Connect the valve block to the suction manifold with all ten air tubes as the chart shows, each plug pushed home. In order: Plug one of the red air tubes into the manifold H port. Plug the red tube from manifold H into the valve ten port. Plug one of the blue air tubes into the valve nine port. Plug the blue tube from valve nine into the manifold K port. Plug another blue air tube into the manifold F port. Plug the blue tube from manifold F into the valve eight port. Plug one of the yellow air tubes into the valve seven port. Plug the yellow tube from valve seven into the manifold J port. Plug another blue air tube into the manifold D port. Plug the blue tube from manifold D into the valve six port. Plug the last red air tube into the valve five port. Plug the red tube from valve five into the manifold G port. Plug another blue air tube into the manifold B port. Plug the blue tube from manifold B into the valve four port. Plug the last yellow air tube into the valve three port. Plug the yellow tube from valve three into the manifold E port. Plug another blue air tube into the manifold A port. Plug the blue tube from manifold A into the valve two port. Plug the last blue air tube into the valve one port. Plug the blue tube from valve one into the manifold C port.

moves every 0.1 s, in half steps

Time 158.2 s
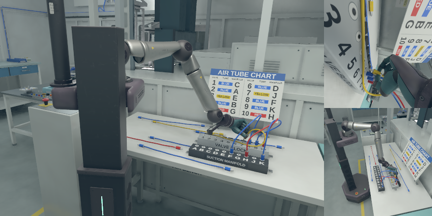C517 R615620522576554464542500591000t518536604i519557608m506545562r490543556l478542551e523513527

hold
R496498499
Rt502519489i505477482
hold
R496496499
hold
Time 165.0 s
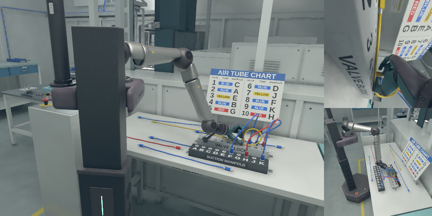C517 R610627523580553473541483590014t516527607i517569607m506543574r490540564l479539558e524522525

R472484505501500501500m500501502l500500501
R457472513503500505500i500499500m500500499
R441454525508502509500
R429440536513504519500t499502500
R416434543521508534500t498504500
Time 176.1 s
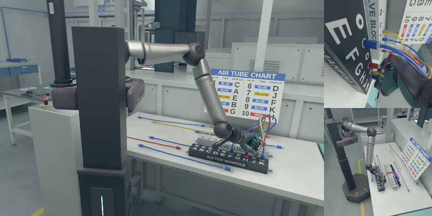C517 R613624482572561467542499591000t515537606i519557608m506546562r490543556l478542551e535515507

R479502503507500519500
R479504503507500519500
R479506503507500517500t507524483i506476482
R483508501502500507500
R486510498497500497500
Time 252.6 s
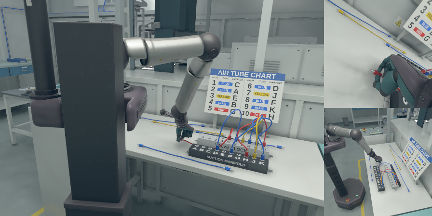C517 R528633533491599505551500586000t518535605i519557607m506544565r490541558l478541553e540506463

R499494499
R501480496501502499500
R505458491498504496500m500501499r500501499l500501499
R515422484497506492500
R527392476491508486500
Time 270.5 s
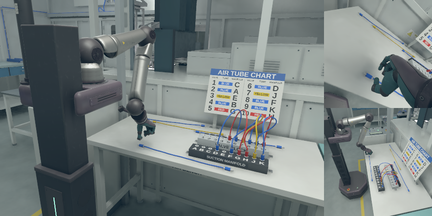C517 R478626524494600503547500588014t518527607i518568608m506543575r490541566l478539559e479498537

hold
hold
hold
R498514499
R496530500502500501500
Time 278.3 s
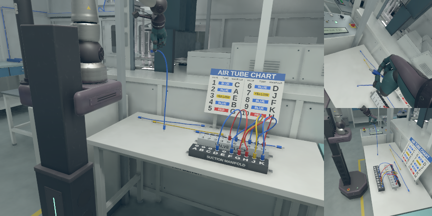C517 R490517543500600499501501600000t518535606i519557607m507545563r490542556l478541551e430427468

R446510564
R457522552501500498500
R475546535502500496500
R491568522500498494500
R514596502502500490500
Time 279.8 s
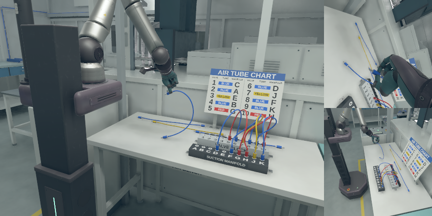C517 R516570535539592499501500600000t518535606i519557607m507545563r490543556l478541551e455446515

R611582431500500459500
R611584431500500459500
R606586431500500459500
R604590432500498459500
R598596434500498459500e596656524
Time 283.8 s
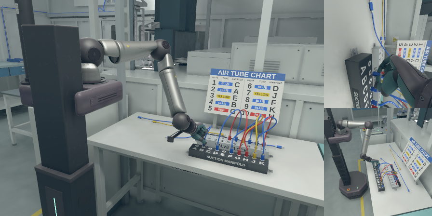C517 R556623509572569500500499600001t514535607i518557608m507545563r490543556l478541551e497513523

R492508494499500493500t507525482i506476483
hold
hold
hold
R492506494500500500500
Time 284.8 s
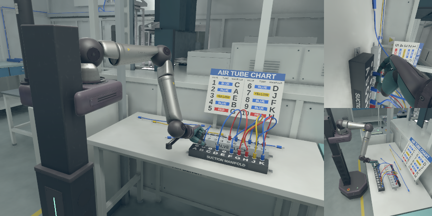C517 R556625508581558505500492600001t514535607i518557609m507545563r490543556l478541551e499520521

R495514496509500495500
R494514498502500501500
R494516500496500498500
R492516499497500492500
R492516499502500486500
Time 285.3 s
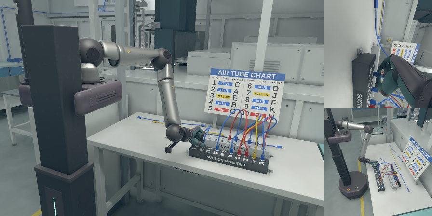C517 R556626508584554506499490599001t513535607i518557609m507545563r490543556l478541551e499523520

R491512496509500489500
R493512495513500495500
R496514494513498505500
R498516495510498513500
R497516497500500511500
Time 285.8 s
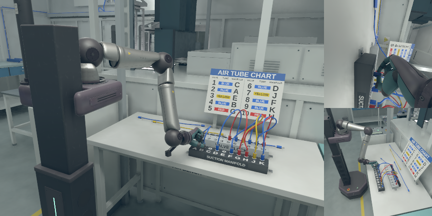C517 R556626508586550510498483598001t512536607i518558609m507545563r490543556l478541551e501527517

R496516498491502505500
hold
hold
hold
R499502497500500500500
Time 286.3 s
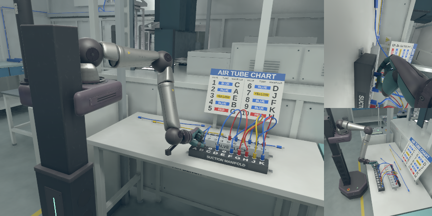C517 R556626508585552509499485599000t511536606i518558609m507545563r490543556l478541551e500526519

R497504497499500502500
R497500497
R497496497
hold
hold
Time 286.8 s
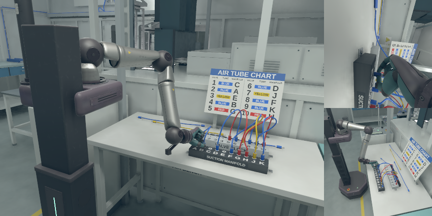C517 R556626508585553509499486599000t512536607i518557609m507545563r490543556l478541551e500525519

hold
Rt507519487i505480486
R496500498t502507496i501493496
Rt500499500i500501500
R496502498t500497500i500503500
Rt500495501i499505500
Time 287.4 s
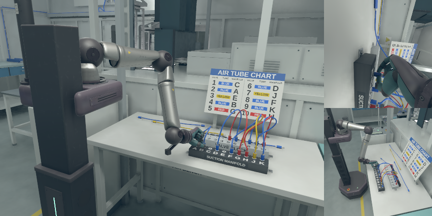C517 R555626508585553509499486599002t512534607i518559609m507545563r490543556l478541551e500525519

R496500498t502488501i499512498m500499505r500498504l500500503
R493494497t504493501i499509499m500498507r500499504l500499503
R486490498t504497499i500504499m500498507r500498507l501498506
R475482498t503501499m500500506l500499504
R462474502501500503500m500501504r500500503l500500503
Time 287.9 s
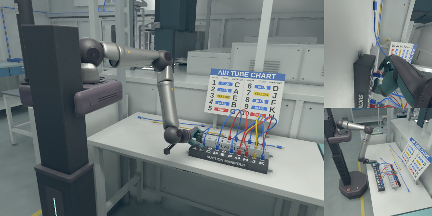C517 R554625508584553509499486599014t516526607i517568608m507542571r490540563l478540556e499524519

R450460512501500509500m500501503r500500502l500500502
R440446525502502516500r500500502
R433432548504506528500
R430424566503510540500r500500502l501500501
R432422582501514555500r500500501
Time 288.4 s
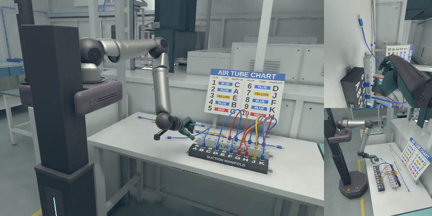C517 R541614515576564507504484599014t517526607i517568608m507543574r490540565l478540559e494507526

R433424589499516566500
R440434592497518576500
R450448590495516580500
R468472582495514576500l500499501
R488496571495510565500
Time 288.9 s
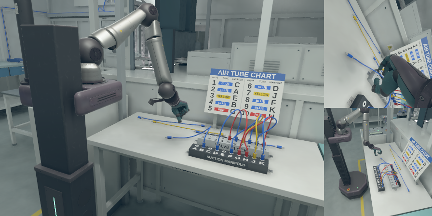C517 R528604533538593500520492598014t517526607i517568608m507543574r490540566l479540559e482473523

R504512549494508545500
R509518530497504529500
R505514513
hold
hold
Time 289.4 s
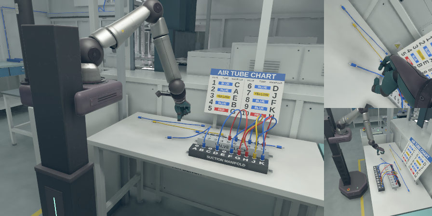C517 R527606542511599496526501597014t517526607i517568608m507543574r490540566l479539560e488472517

hold
R493508506501496503500
R484520517501490507500
R470542535503478514500
R461562549505470519500
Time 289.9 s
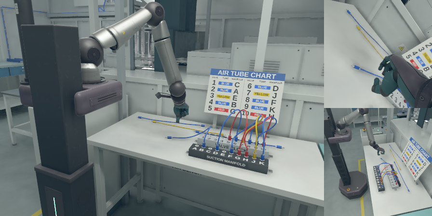C517 R524611546506600498518501598014t517526607i517568608m507543574r490540566l479539560e489475517

R455580551504468521500
R459584548504470521500
R469570533503478514500
R481548520503486510500
R491524507
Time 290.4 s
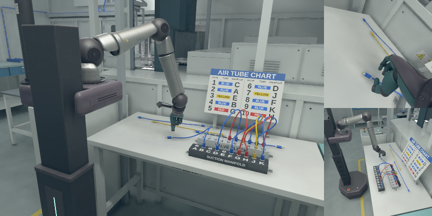C517 R517626554494600500500500600014t517526607i517568608m507543574r490540566l479539560e495491520

hold
hold
hold
R496514498499500502500
R492528499
R488548497500500504500
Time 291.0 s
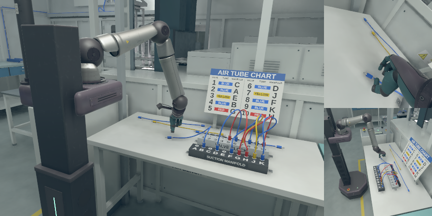C517 R516628554493600500500500600014t517526607i517568608m507543574r490540566l479539560e496494521

R490558498500500504500
R493556497500500504500
R496546498
R496530498
R496518498
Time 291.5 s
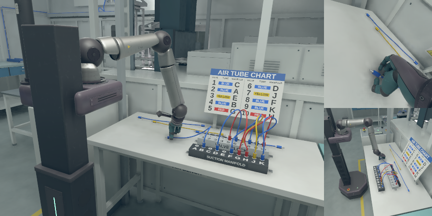C517 R515639554490600500500500600014t517526607i517568608m507543574r490540566l479539560e498504521

hold
hold
hold
R501500498t501505500i501495500
hold
Ri500495500
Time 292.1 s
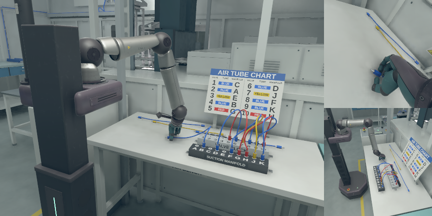C517 R515640554490600500500500600009t517529607i518564608m507543574r490540566l479539560e498505521

R498500499i500495500
R496498498t500501500i500495500
Rt500502500i501495500
Rt500503500i500497500
Rt501504498i501496498l500501499
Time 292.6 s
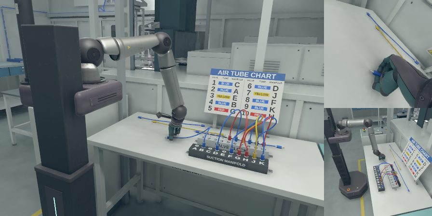C517 R515640554490600500500500600004t518532607i518558608m507543574r490540566l479539560e498505521

R500496500t501513493i502488492m500500498r500500497l500501498
R500490500t503521487i505481486m500500497l501500497
R500478500t503522486i505480486m500500497r500500497l501500497
R498468499t503523486i505479486m500500497r500500497
R498462499t502522487m500500497r500500497l501500498
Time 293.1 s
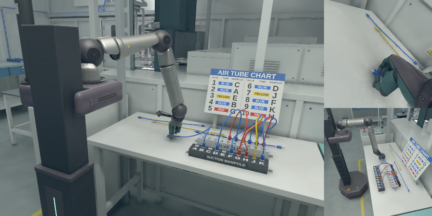C517 R515638554490600500500500600000t519535605i519557607m507544571r490540563l479539557e497502521

R497464497i505478485m500500497r500500497l500500498
R499474497m500500497r500500497l500500498
hold
Rm500500497r500501497l500501498
hold
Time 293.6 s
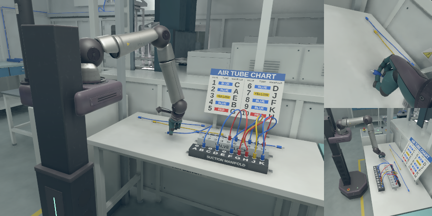C517 R515633554490600500500500600000t518535606i519557607m507544566r490540558l479540553e497498521

hold
R510490496500502496500m500501498r500501499l500501499
R527478492500504489500
R556462484499510476500
R583452476498514462500r499501499l500501499
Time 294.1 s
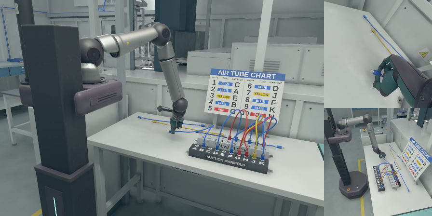C517 R519630553496600500502500600000t518535606i519557607m507545563r490542557l478541552e496495520

R610448469497520449500
R625452465495522444500
R632460463492524440500
R634466462490524440500e459518552
R637472461486524438500e450542568
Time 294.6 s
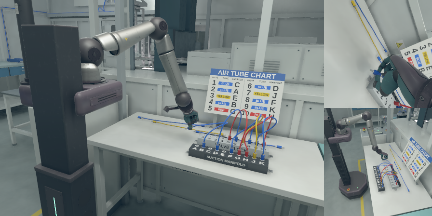C517 R547620546534594494518500598000t518535606i519557607m507545563r490542556l478542551e492490523

R639476462485524437500
R638482464484524439500
R634490464482524443500
R624498467483520447500
R609506471484518455500
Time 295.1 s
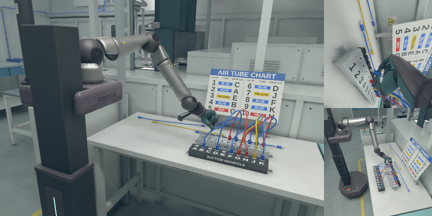C517 R578616537566570474536501593000t518535606i519557607m507545563r490542556l478542551e484507535

R585516479487512464500
R563522485491510475500
R539520490493506484500
R522516494
R508510497498500495500
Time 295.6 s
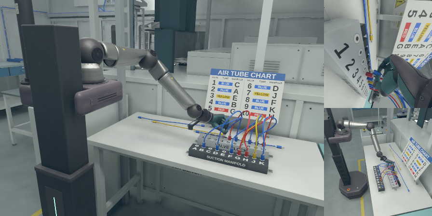C517 R592619533575556465542500591000t518535606i519557607m507545563r490542556l478542551e482525537

hold
hold
hold
hold
R501506498
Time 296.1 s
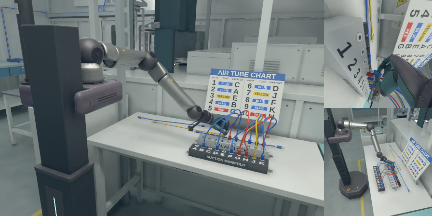C517 R592620533576555465542500591000t518535606i519557607m507545563r490542556l478542551e481527537

R502516496501500498500
R502520494
R500518496
R498510499
R494510500
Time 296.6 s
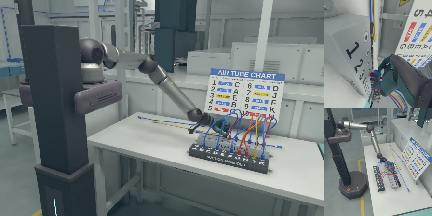C517 R593623532576554465542500591000t517536605i519557607m507545563r490542556l478542551e482531536

R491510501
R491510501
R487508499501502507500
R485506500504500512500
R483504499507500516500
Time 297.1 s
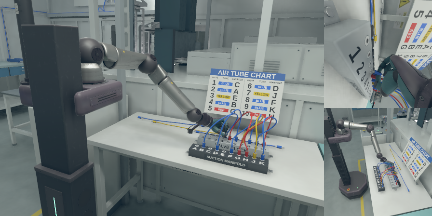C517 R591624533575557465543500591000t516536605i519557607m507545563r490542556l478542551e482529536

R485500500508500516500
R483502499508500518500
R480502501508500518500t505521487i505478483r500501500
R478504502507500520500
R478506502508500518500
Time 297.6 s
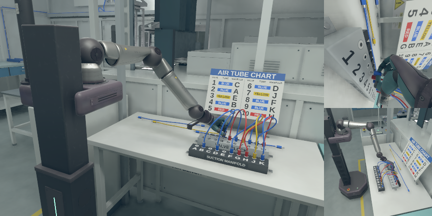C517 R589624534568567469542499591000t515536606i518557608m507545563r490543556l478542551e488520533

R481510499501500507500t506523484i506476482
R486510497497500497500
R488510497494500493500
hold
R490508498498500499500
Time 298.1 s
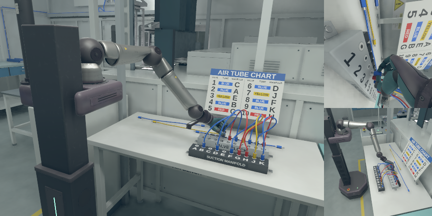C517 R588624534567567469543499591000t514536606i518557609m507545563r490543556l478542551e487521533

hold
hold
hold
R489508495502500496500
R489514495505500487500
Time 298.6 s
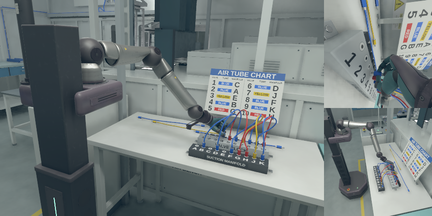C517 R588625534568566469542499591000t514536606i518557609m507545563r490543556l478542551e487521533

R489516495507500477500
R491516496508500471500
R493514497508500475500
R494516498508500486500
R495518496
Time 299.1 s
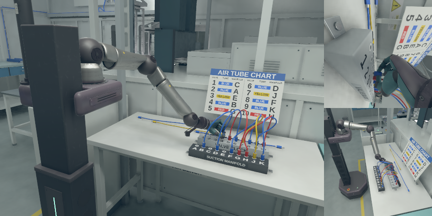C517 R588626534578556473541486590000t514536606i518557608m507545563r490543556l478542551e481532536

R494518498498500499500
R493520497493500495500
R490520498491500490500
R490520498497500486500
R489516495505500487500
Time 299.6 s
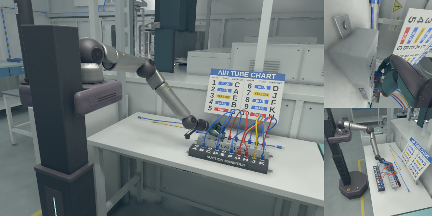C517 R588627534581552472540486590000t513536605i518557608m507545563r490543556l478542551e479536536

R492518494511500494500
R492518492514500503500
R494520493508500508500
R495520496497500507500
R494520498491500505500
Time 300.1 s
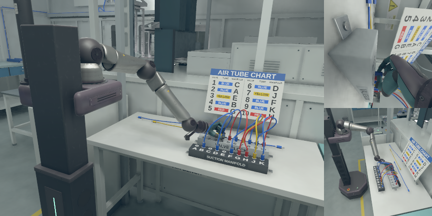C517 R588627534582552476540478589000t512537605i518557608m507545563r490543556l478542551e480538535

hold
hold
hold
R496504498
R494506498
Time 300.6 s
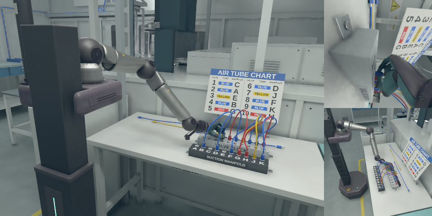C517 R588627534582552474540481590000t512537605i518557608m507545563r490543556l478542551e480537535

R494504498
R494500498497500501500
hold
R494500498
hold
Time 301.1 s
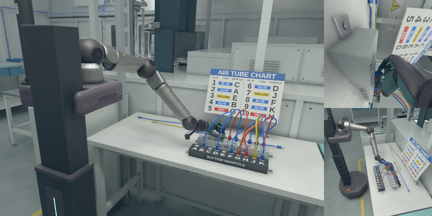C517 R588627534581552474540483590000t513536605i518557608m507545563r490543556l478542551e480536535

hold
R494502498t507521487i505478485m500500501l500499501
Rt506510496i502490493m500499505r500500503l501498502
R494504498t504496500i499505498m499501507r501496506l501499505
Rt504491502i499511500m499499510r501496507l501499505
Rt504489502i499511499r500498508l500499503
R496498500i499508500m500499504l500500502
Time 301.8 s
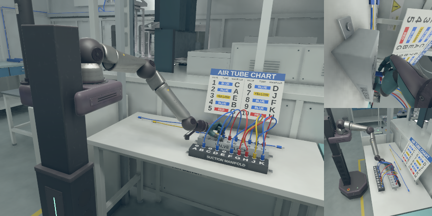C517 R587628534581552474540483590011t517529607i517566608m506543573r491539564l478540556e480537536

R496496500t501496500i500502500m500500503r499500504l500500502
R490494503m500501502r500501503
R480486507502500501500i500498500m500501501
R468478510t501500499i500499500m500500499r500501501l500500501
R457466515504500506500t500501499r500500499
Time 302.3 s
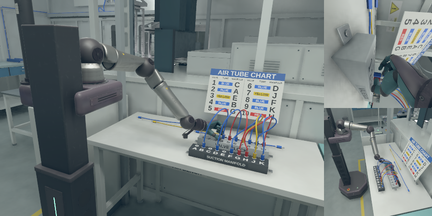C517 R585626535581553474540483590015t518525607i517568608m506544575r490540568l478540558e478534538

R446456521509500510500t500501500r500500498
R439444527514502514500l501499501
R431440530517502518500
R431436532516502519500
R433440531516500519500
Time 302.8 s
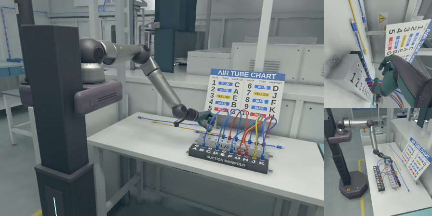C517 R573616540576561478542479588014t518526607i517568608m506543574r490540567l479539560e472517544

R447452524513500516500
R462466514510500513500
R480482507
hold
hold
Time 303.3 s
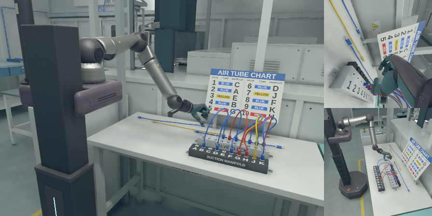C517 R564608545570570483545477586014t518526607i517568608m506543574r490540567l479539560e469505544

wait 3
R501498498
hold
hold
B500498504
B498492517
B497483534
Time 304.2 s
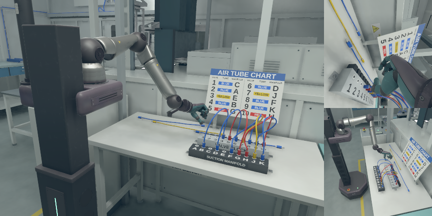C517 R562608548570570485542477588014t518526607i517568608m506543574r490540567l479539560e469505544

B496475551
B496469562
R504500497 B495467567
B495468566
B496472559
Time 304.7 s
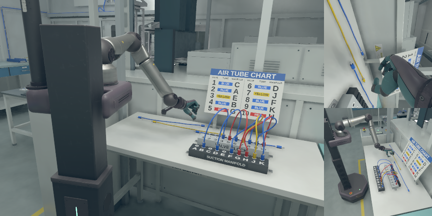C517 R552608568572570501521477595014t518526607i517568608m506543574r490540567l479539560e461505544

B497477547
B498485530
B499494513
R497498497
hold
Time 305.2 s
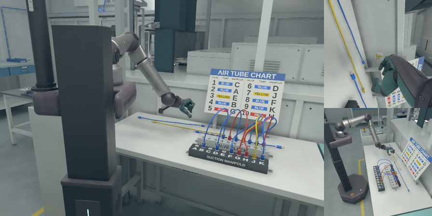C517 R547608575571570506514477596014t518526607i517568608m506543574r490540567l479539560e458505544

hold
hold
hold
hold
R503498500500504500500
R507498498498508499500
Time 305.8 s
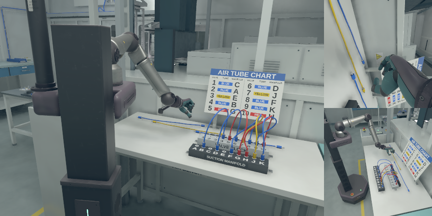C517 R547608575571570506515477596014t518526607i517568608m506543574r490540567l479539560e458505544

R513498498497514497500
R515502498497518497500e490506502
R516504500496524499500e490508502
R513508501496528502500e487508502
R506514502496530507500e482510503
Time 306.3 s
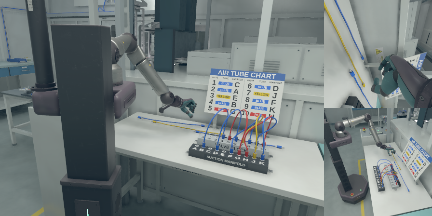C517 R550609575572569496526479594014t518526607i517568608m506543574r490540567l479539560e456506544

R495520506497532513500e479510503
R478528513497530519500e476512503
R462536522497528527500e470514503
R444544533499524534500e473516503
R426548547503518542500e473518503
